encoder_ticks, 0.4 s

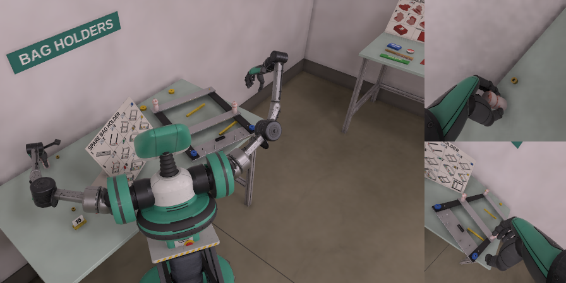R joints 129 66 -51 55 90 -116 -36, 475 -521 356, 0 1 -100, 83 56 1, 45, tips 15 17 124, 21 76 125, 4 76 125, -13 77 122, -28 79 109. L joints 120 71 -111 67 88 -48 14, 636 561 27, -1 1 -100, -97 -26 0, 23, tips 16 -28 124, 24 -66 125, 6 -65 125, -10 -40 60, -21 -40 54. Torso joints 131. Base. Camera -885 125 1361, 71 -22 -67, -31 -95 -2
3510,2801,1468,2674,3071,728,1634,45,15,17,124,21,76,125,4,76,125,-13,77,122,-28,79,109,3414,2858,782,2815,3052,1499,2205,23,16,-28,124,24,-66,125,6,-65,125,-10,-40,60,-21,-40,54,131,0,0,2048

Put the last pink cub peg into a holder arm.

3508,2802,1468,2675,3072,729,1634,45,15,17,124,21,76,125,4,76,125,-13,77,122,-28,79,109,3453,2855,761,2816,3057,1479,2206,8,17,-44,119,22,-58,123,6,-58,122,-10,-41,57,-21,-41,52,132,0,0,2048
